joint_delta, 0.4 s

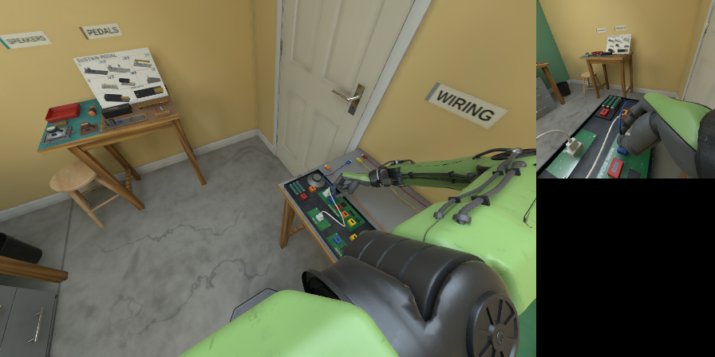R joints -51 87 77 45 106, 333 -465 58, -5 59 -80, 100 9 1, 0, tips 18 39 123, 20 54 124, 6 44 70, -10 40 62. Torso joints 712. Base. Head -29 52. Camera 116 -37 658, 55 -30 -78, -48 -88 0

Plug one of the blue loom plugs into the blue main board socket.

R498498503492499500t498504499i497496499m500500498r500501498 T499 B500500500
